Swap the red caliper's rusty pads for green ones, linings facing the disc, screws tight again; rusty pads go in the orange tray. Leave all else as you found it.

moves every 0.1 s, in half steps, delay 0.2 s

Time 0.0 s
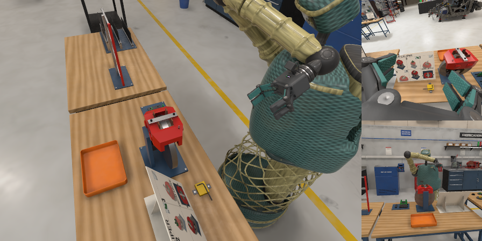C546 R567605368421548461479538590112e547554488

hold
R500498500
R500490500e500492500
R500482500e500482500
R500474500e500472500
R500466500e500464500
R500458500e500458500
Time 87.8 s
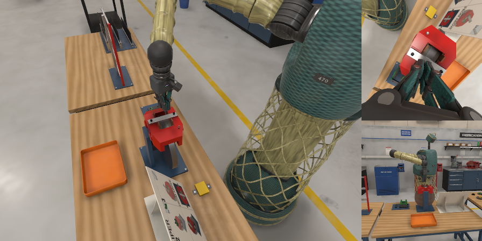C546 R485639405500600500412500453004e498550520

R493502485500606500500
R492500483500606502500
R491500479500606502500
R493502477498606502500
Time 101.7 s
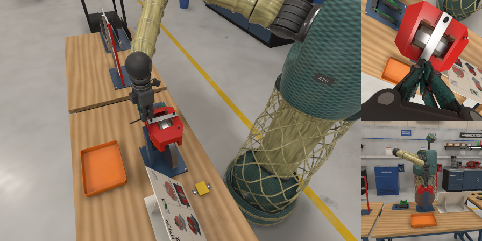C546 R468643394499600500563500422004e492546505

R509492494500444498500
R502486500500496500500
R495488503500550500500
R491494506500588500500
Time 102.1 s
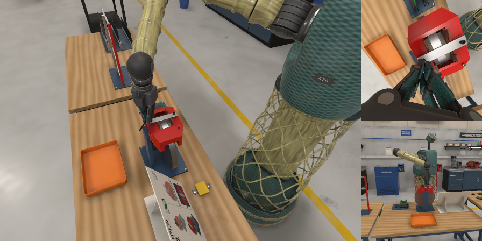C546 R470642392500600500594500466004e492546504

R490498508500604500500
R492498512500606500500e502506510
R495498513500606500500
R497498515500606500500
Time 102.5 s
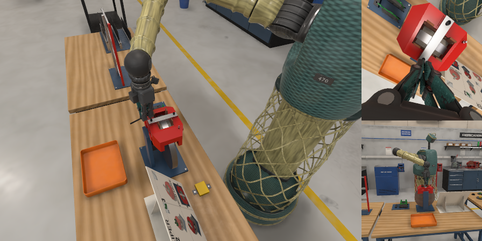C546 R468641394500600500555500416004e492545505

R501498514500606502500
R505500513500604502500
R507500513500604500500
R509498512500604500500
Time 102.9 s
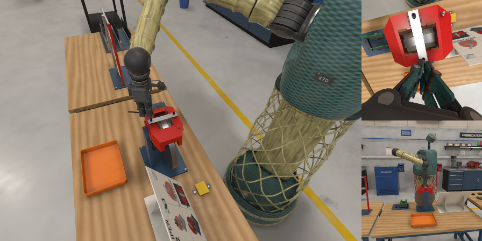C546 R468641397499600500471499404004e494546509

R511498512500602500500
R512498510500602500500e505506513
R515498505500600500500e504504509
R517500502500600500500e503500505
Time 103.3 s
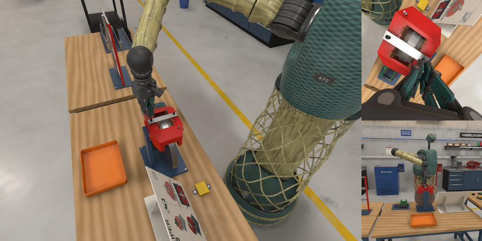C546 R469641400499600500413499451004e495546512

R516498500500600500500e500500502
R516498498500602500500e500498500
R515500495500602500500e499494496
R515500493500602500500e498496492
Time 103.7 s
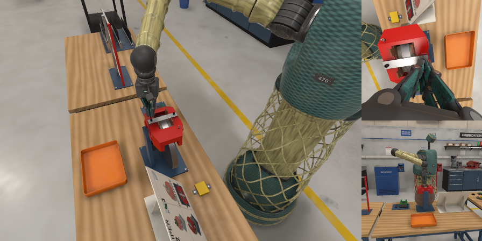C546 R473641400499600500403499524004e495546512

R512498489500602500500
R511498487500602500500
R510498488500602500500
R505498487500602500500
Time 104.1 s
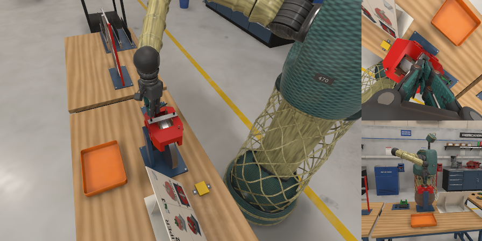C546 R475641399500600500445500584004e495544510

R503498485500602500500
R500498484500602502500
R498500484500602502500e496490482
R496500484500606500500e496490482
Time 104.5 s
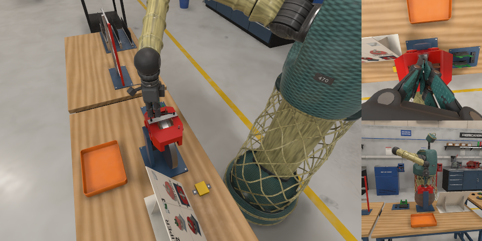C546 R476641396500600500517500599004e494541506

R495500489500594500500e496492484
R494500493500568500500
R497502497500542500500
R500502498500520500500
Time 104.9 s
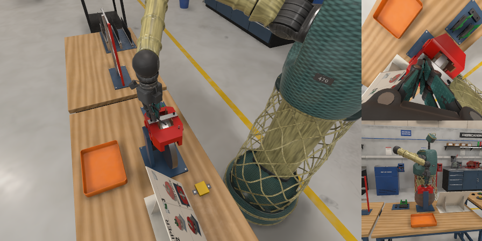C546 R474642393500600500574500567004e493539503

hold
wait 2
R500500498
R500504498500498500500
R502506498
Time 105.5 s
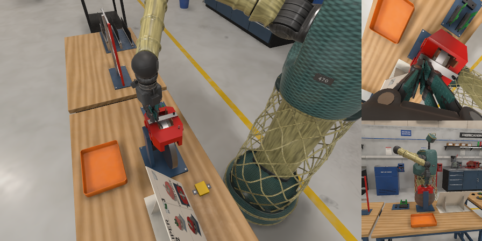C546 R474642393500600500580500560004e493539502

R502506500
hold
hold
hold
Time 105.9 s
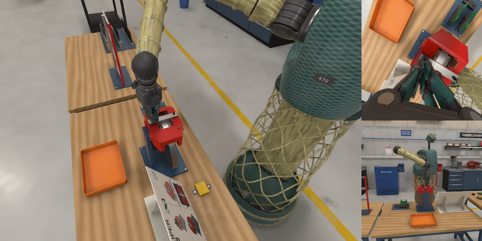C546 R474643393500600500579500561004e493539502

hold
R505500503498456502500
R508500508498414500500
R509498512500396500500
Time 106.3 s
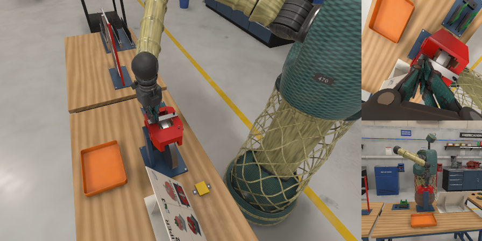C546 R474643393500600500577500564004e493540503

R505498513500396500500
R503498514500398500500
R499498515500398500500
R497498513500398502500
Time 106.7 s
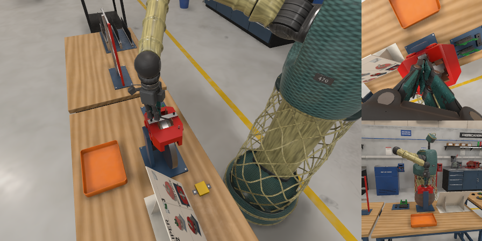C546 R476643396500600499513501599004e494542507

R494498512500402502500e504514516
R492498510500400502500e503512514
R490498508500400500500e502510510
R487498507500400500500e502508508
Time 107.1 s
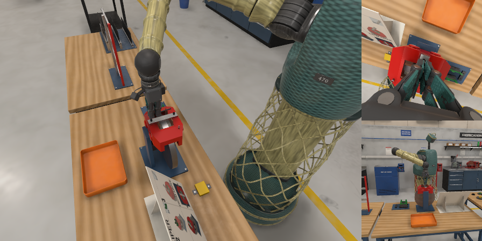C546 R475643399500600500442500582004e495545510

R487498505500400502500e501506506
R486498501500400502500e498508502
R485498499500400502500e498506498
R485498497498402500500
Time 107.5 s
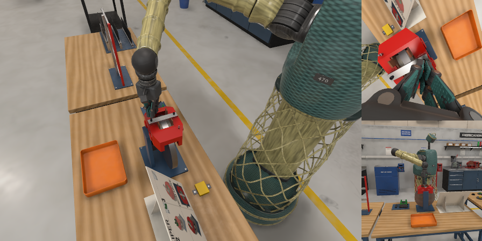C546 R473643401500600500402500521004e495547512

R486498493498400500500
R488498490498400502500
R489498488498398502500
R491498486500398502500
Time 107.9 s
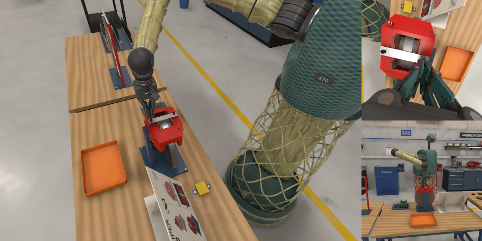C546 R469643400501600500414500449004e494547511

R495498485500398500500
R496498482498396500500
R498498484498396500500
R502498483498396500500
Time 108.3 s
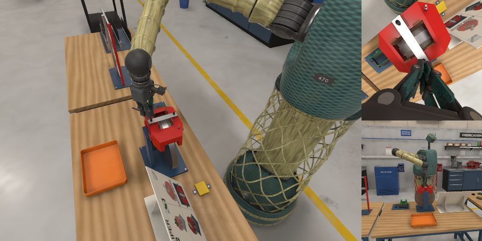C546 R467643398500600501472501404004e493546507

R504498483498396500500
R507498484498396500500
R509498486498396500500e497508495
R513498487500392500500
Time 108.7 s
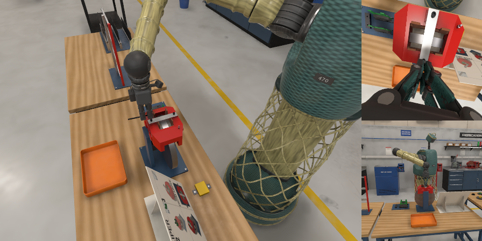C546 R468643394500600500548500412004e492545504

R512496491500404500500
R507490494498444500500
R502486498498494500500
R495488503500548500500
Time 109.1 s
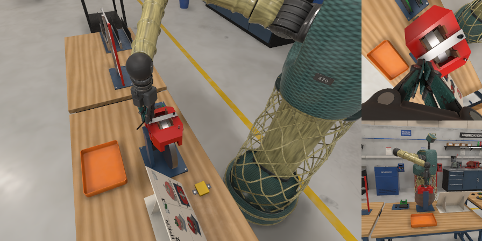C546 R470643392500600500593500465004e492546504

R491494506500584500500
R490498508500598500500
R492498512500600500500
R497498513500600500500
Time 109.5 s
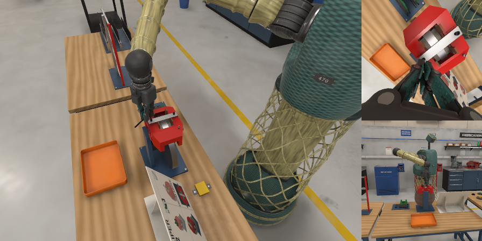C546 R468641393500600500572500431004e492545505

R499498513500600500500e503508514
R499500515500600500500
R502500516500600500500
R505500513500600500500
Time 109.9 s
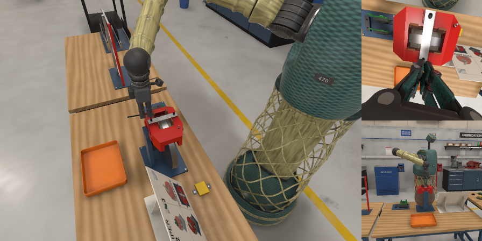C546 R467641396500600499506500400004e493546508

R509498512502600500500
R510498510502602500500
R512498510500600502500
R514498507500600502500
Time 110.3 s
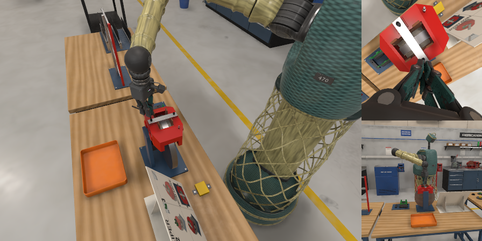C546 R468641399500600500445500416004e494546510

R515498505500602500500
R516500500500602500500e501506506
R516500498500600500500e501506504
R516500498500600500500
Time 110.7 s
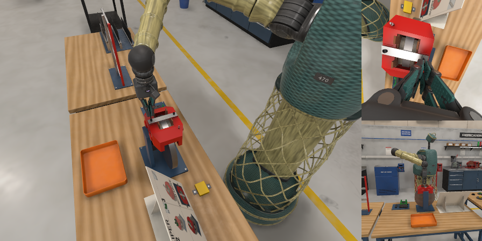C546 R471641400500600500401500485004e495546512

R515498495500600500500
R514498491500600500500
R512498489500600500500
R510498488500602500500
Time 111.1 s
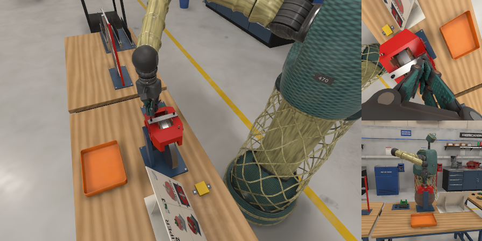C546 R474641400500600500417500556004e495545511

R508500488500594500500
R506502488500570500500
R503502493500546500500
R502502498500522500500
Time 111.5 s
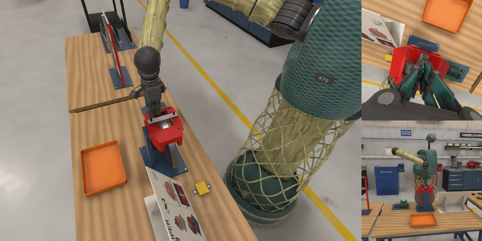C546 R476641398500600500466500594004e495543509

hold
R502500500
hold
hold
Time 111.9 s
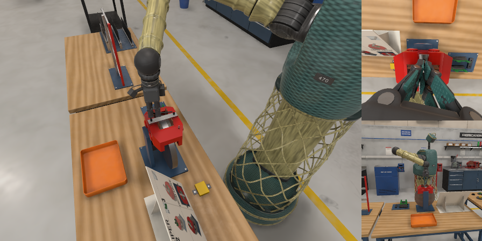C546 R476642397500600500487500599004e494542508

R502502498
R502504500502502500500
R502506500
R502506500
hold
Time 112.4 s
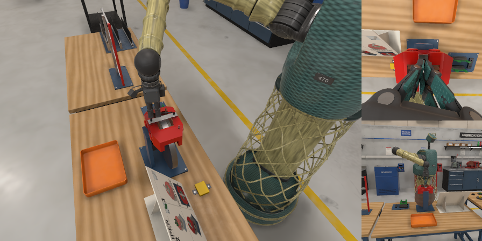C546 R476642397500600500487500599004e494542507

hold
hold
R499500504500460500500
R498498511500418500500e504516518
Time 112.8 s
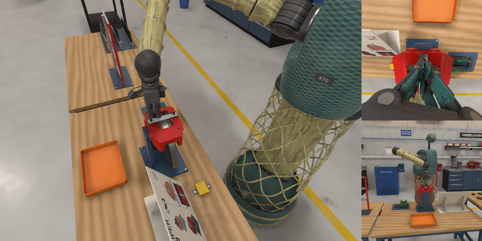C546 R476643397500600500487500599004e494542507

R494498512498402500500
R492498510500402500500
R490498508500400500500
R489498507500400500500
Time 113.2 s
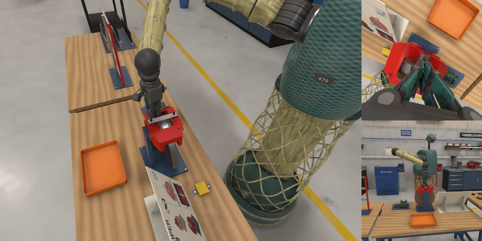C546 R475643399500600500436500577004e495544510

R488498503500402500500
R488498501500402500500
R487498497500400500500
R487498495498400500500
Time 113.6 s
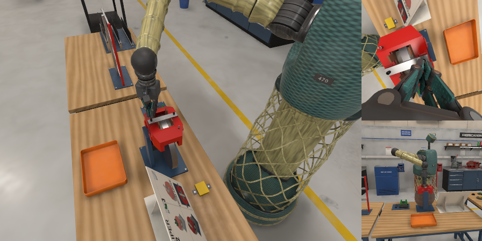C546 R472643401500600500401500514004e495546511

R488498492498400500500
R490498490498398500500
R491498488498396500500
R493498485498396500500e494508491
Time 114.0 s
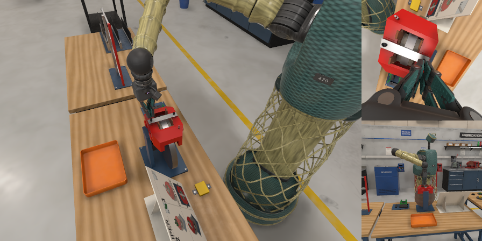C546 R469643400501600501418501443004e494546510

R496498484498396500500
R498498482498396500500
R502498481498396500500
R504498483500396500500
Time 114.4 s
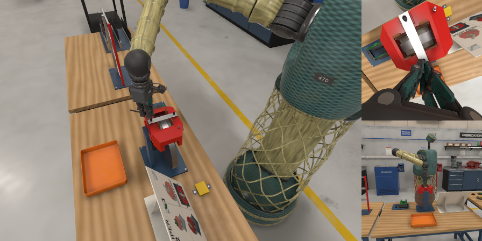C546 R467643397500600501490501401004e493546507

R507498484500396498500
R509498486498396498500
R511498487498396498500
R514498489498396498500
